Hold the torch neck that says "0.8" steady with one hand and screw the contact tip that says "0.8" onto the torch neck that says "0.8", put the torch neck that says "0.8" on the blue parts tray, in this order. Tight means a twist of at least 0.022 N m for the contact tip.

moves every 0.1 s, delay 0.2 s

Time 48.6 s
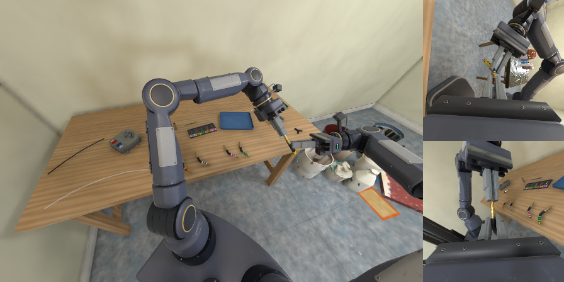C549 R574602335403522507518556581012e614567257 L568595341557561445511428432005e464556338

L499500499531533469500
L500500499531533470500
L500499499532533469500e497520514
L500499499532533469500
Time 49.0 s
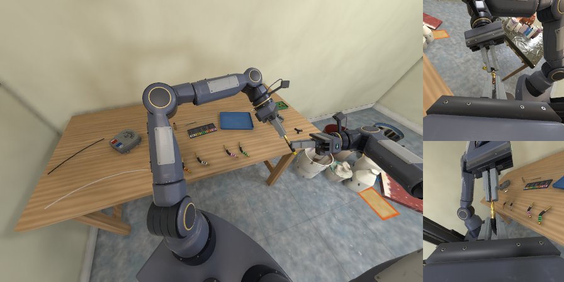C549 R574602335403522507518556581012e614567257 L567595341557560444448475419005e462562343

L499499499532533469500
L500499499531533469500
L500500499531534469500
L500500499532534469500
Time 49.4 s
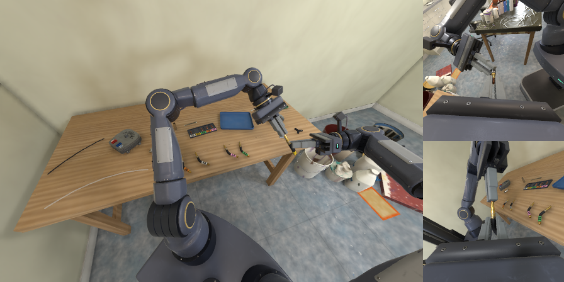C549 R574601335403522507518556581012e614567257 L568594341557561445419531450005e460570348

L500499499531532470500
L499499499531532469500
L500499499532533469500
L500500499530532471500
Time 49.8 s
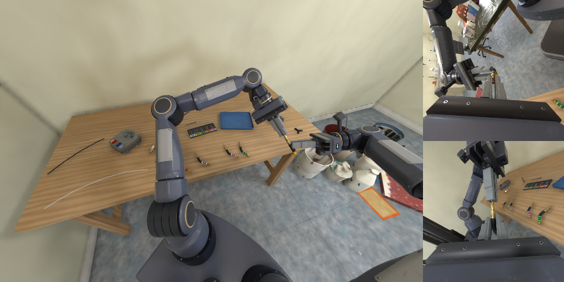C549 R574601335403522507518556581012e614567257 L568594341557561444441577523005e461579353

L500499499518519482500
hold
L499499499501501499500
hold
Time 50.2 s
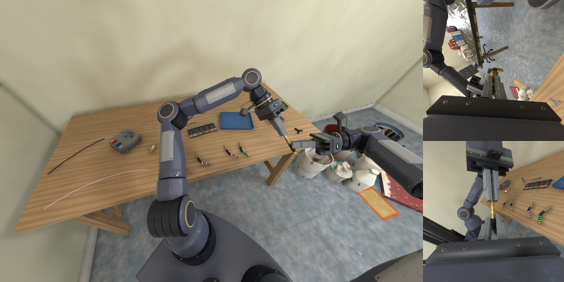C549 R574602335403522507518556581012e614567256 L568594341557560445491572569005e462586356

hold
L500499499500500500510
L500499499500500500508
hold
hold
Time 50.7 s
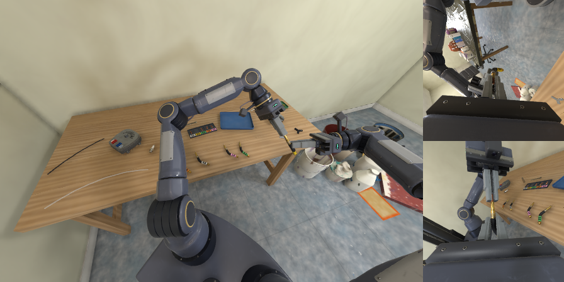C549 R574601335403522507518556581012e614567257 L568594341557560444492572569005e463587356

hold
hold
L499500499498497502500
L499500499487486513500
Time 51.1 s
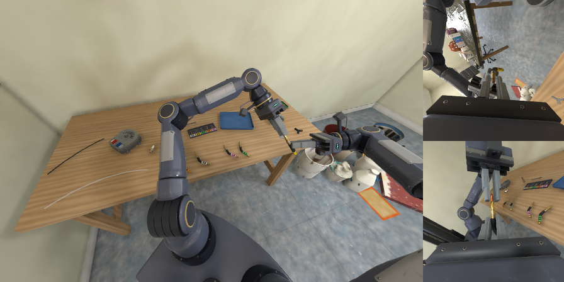C549 R574602334403522507518556581012e614567257 L568594341557560444492572569013e463587356

L499499499475474524500e496486494
L500498498470468529500
L500499499468466531500
L500499499469466531500
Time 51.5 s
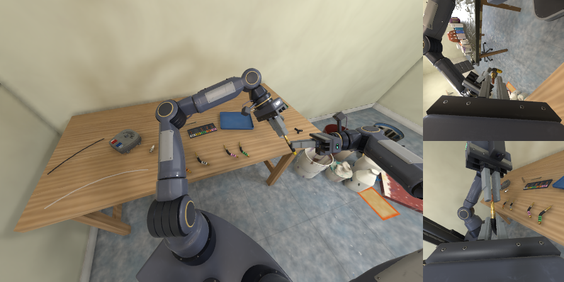C549 R574602334403522507518556581012e614567257 L568595341557560444474578557013e462583355

L499499499469467531500
L499499498468467530500
L500500499469467530500
L499500499468466531500
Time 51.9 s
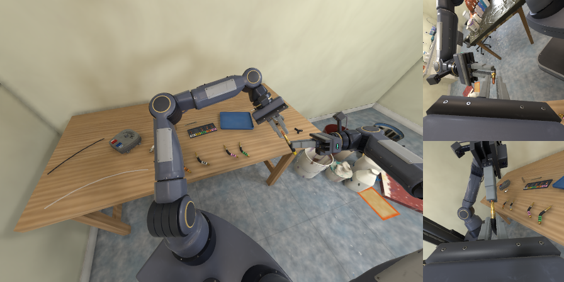C549 R574601335403522507518556581012e614567257 L568594341557560445422561485013e460573350

L499499499469466531500
L499499499469467531500e505485490
L500499499469467530500
L500500499469467530500
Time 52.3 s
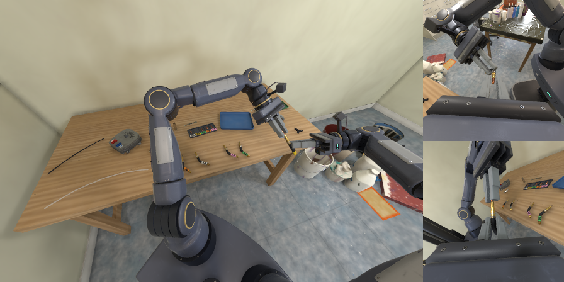C549 R574601335403522507518556581012e614567257 L568594341558560445429503429013e461564344

L499499499469467530500
L499499499469467530500
L499499499468466531500
L500500499468467531500
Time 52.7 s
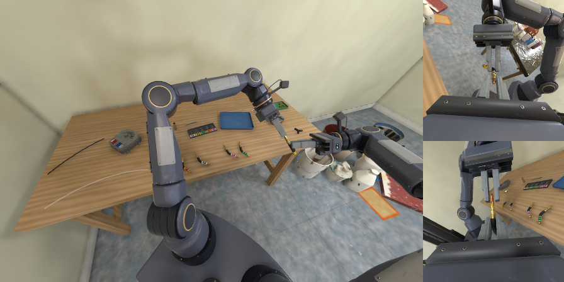C549 R574602335403522507518556581012e614567257 L568595341557561445481445419013e463558340

L500500499469467530500
L499499499469467530500
L499499499469467531500
L499499499469467531500
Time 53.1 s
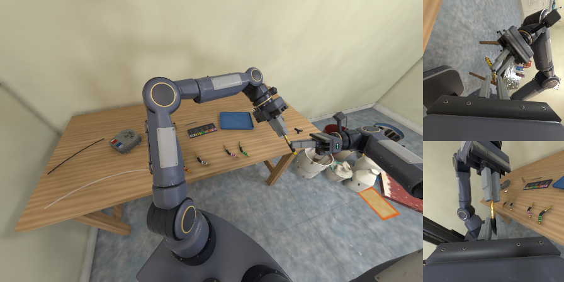C549 R574602335403522507518556581012e614567257 L568595341557561445546421460013e466553335

L500499499468466531500e505496495
L499499499469466530500
L499500499469466530500
L500499499469467530500
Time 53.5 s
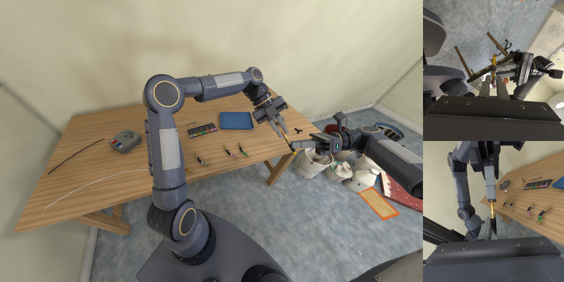C549 R574602335403522507518556581012e614567257 L568594341557561445581448527013e468550331

L500499499468467530500
L499499499468466531500
L499500499469467531500
L500500499469467531500
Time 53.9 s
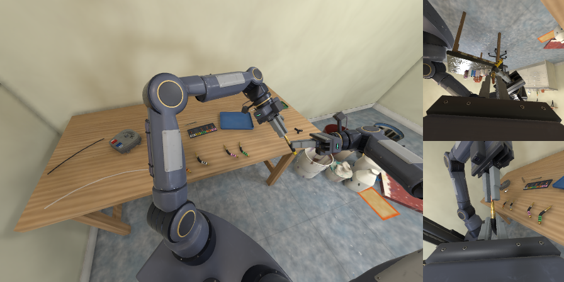C549 R574601335403522507518556581012e614567257 L568594341557560444564509576013e471547328

L500500499469467530500
L499499499468466531500
L499499499471468528500
L499499499483480517500
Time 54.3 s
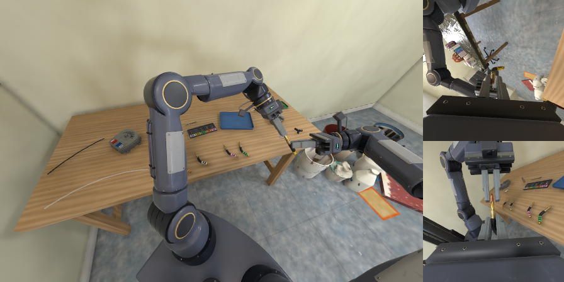C549 R574601335403522507518556581012e614567257 L568594341557560444506564576013e474545325

L499499499494493507500
L499499499499499501500
hold
hold
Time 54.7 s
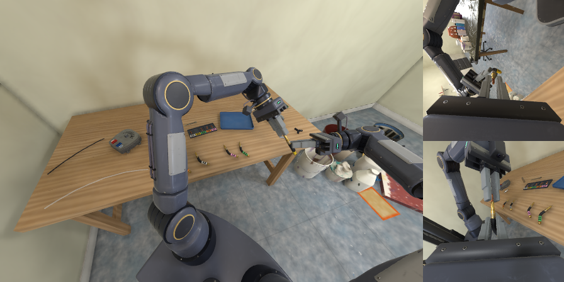C549 R574601335403522507518556581012e614567257 L568594341557560445466579551013e475544323

L500500500500500500487
hold
hold
L499499499
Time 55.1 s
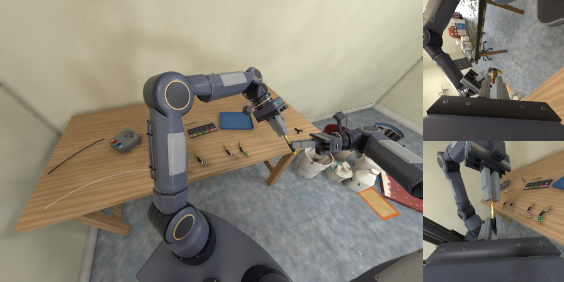C549 R574601335403522507518556581012e614567257 L568594341557560445467579551013e475544323

L499499499503503498500
L499499499513514487500
L499499499525526476500
L499500499531532471500
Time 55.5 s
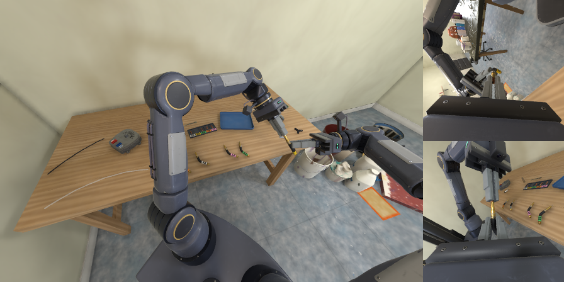C549 R574601335403522507518556581012e614567257 L568594341557560444468579553005e475544324

L499499500531533470500e494507510
L499499500531534469500
L499500500531533470500
L499500500532534469500
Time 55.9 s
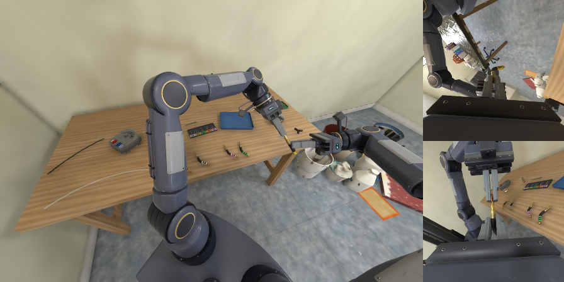C549 R574601335403522507518556581012e614567257 L568594341557560444526550582005e473545326

L499500500532533469500
L499499500532533469500
L499499500532533470500
L499499500532533470500
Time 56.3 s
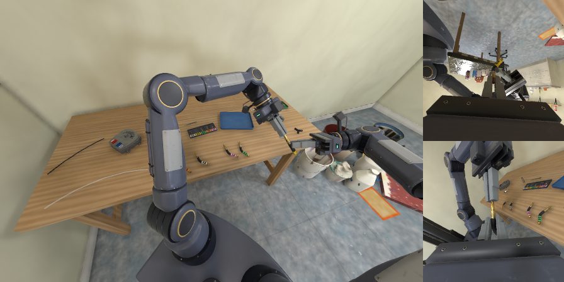C549 R574601335403522507519556581012e614567257 L568594341557560444575489565005e470548329

L500500500532533469500
L499500500532533469500e493510511
L499499500532534469500
L499499500532533469500
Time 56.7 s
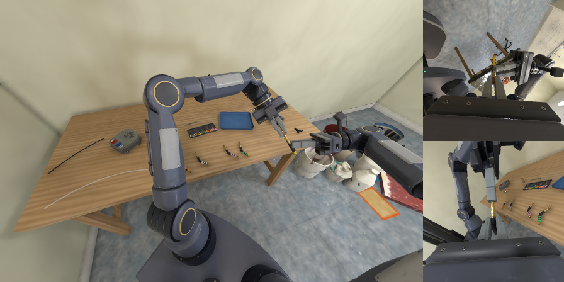C549 R574601335403522507519556581012e614567257 L568594341557561444576435507005e468550332

L500499500532533469500
L500499500532533469500
L500499500532533470500
L499499500532533469500
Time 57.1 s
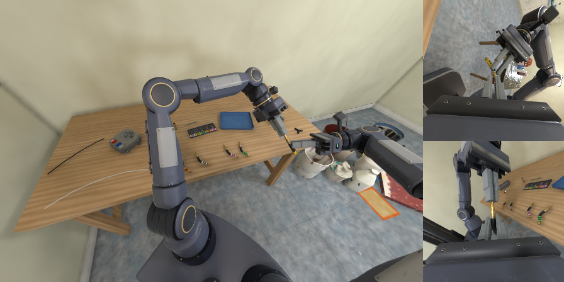C549 R574601335403522507519556581012e614567257 L568594341557561445528422443005e465554336

L499499500531533469500
L499499500532533469500e495518515
L500499500532532470500
L500499500531533469500
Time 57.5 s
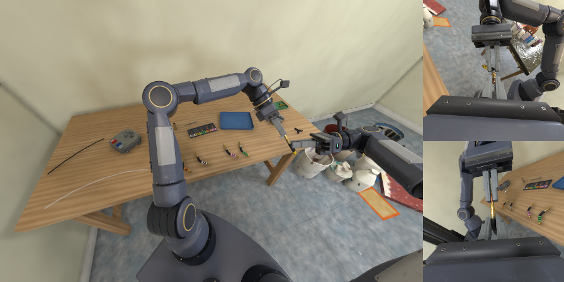C549 R574601335403522507519556581012e614567257 L568594341557560444461460417005e462560341

L500499499532533469500
L499499499531532469500
L499499499531533469500
L499499500532534469500
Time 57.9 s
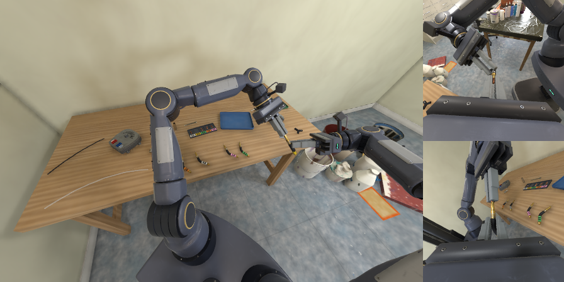C549 R574601335403522507519556581012e614567256 L568595341557560445421523444005e461568347

L500499500532533469500
L500499499532533469500
L499499499531533469500
L499499499532534469500
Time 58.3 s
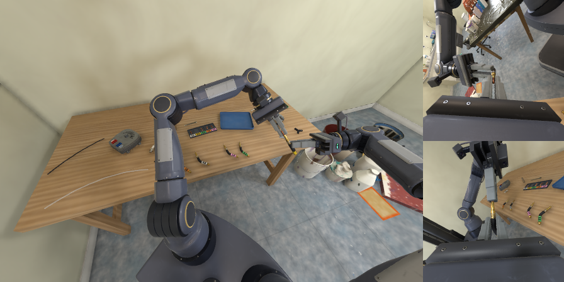C549 R574601335403522507519556581012e614567257 L568595341557560444431572506005e461576352

L499499499529531472500e508528511
L499499499518520482500
hold
L499499499501501499500
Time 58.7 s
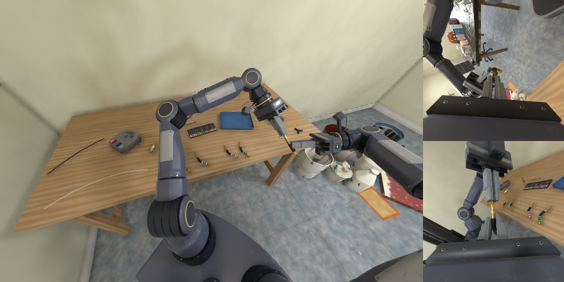C549 R574601335403522507518556581012e614567257 L568594341557561445483575564005e463586356

hold
L500499499500500500540
L500499499500500500540
L499499499500500500540
L499499499501500500540
L499499499501500500540
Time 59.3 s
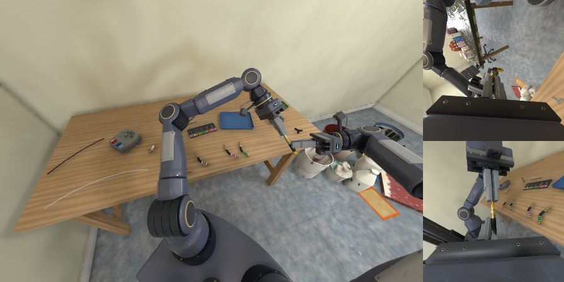C549 R574601335403522507519556581012e614567256 L568594341557560444492572569005e463588357

L500500498500500500528
L500500499
hold
L499499499498498502500
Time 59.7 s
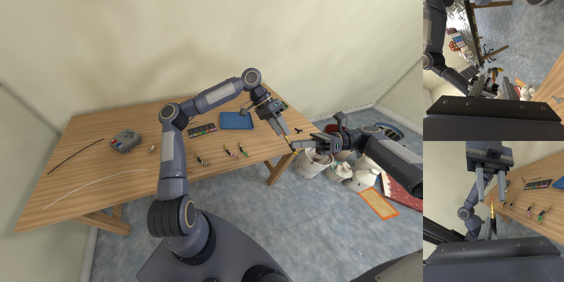C549 R574601334403522507518556581012e614567257 L568594341557560444492572569045e463588357

L499499498487486513500
L499499499476474524500
L499499499471468529500
L500499499469467530500
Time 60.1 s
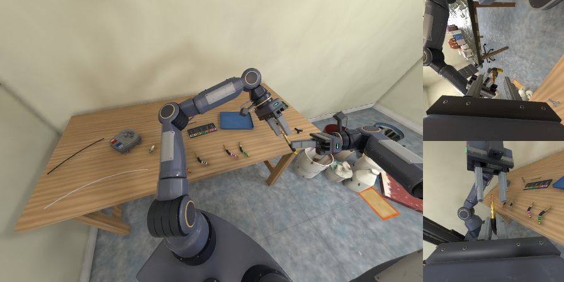C549 R574601334403522507518556581012e614567256 L568594341557560444481576562046e463586356

L500499499469467530500
L500499500470468529500e499483492
L499499499469467530500
L499500499469467530500
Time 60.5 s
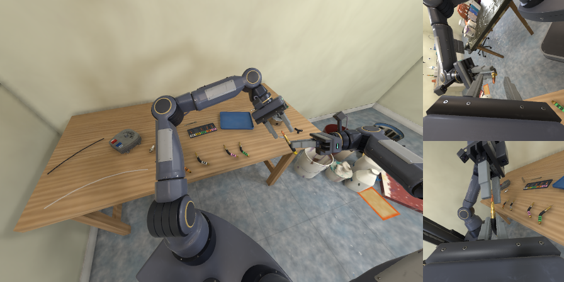C549 R574601335403522507518556581012e614567257 L568594341558560445430571504046e461577352

L500499499470468530500
L500499499469468530500
L499499499469468530500
L499500499470468530500
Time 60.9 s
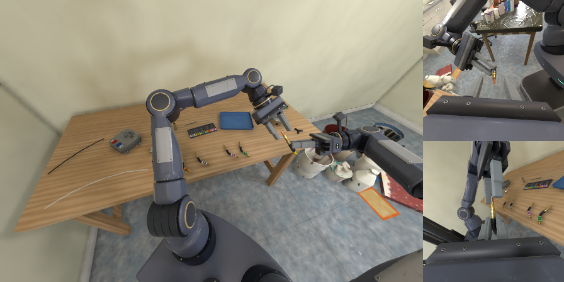C549 R574602335403522507518556581012e614567257 L568595341558560445420530449046e461568347

L499499498470467530500
L499499499469467530500
L500499499470468529500
L500500499469467530500
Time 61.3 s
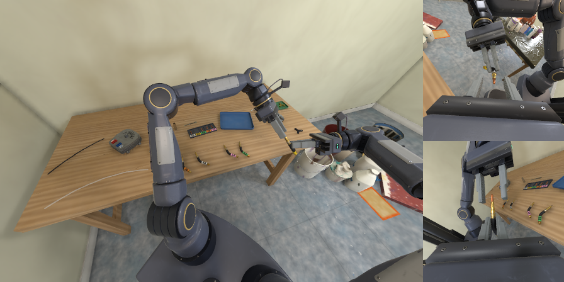C549 R574602335403522507518556581012e614567257 L568595341557561445462460417046e462561342

L499500499470468530500e506492492
L499499499469467530500
L499499499470467529500
L499499499470468529500
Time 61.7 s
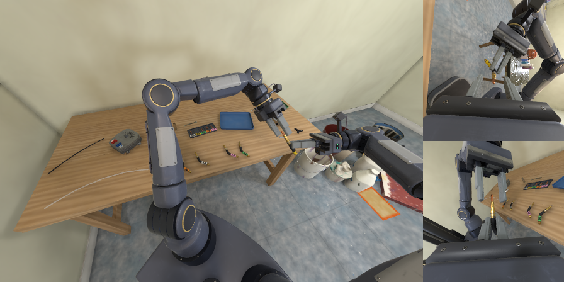C549 R574601335403522507518556581012e614567257 L568594341557561445526423442046e464555337

L499500499469467530500
L499499500471469529500
L494492504483481517500
L489486508494493507500
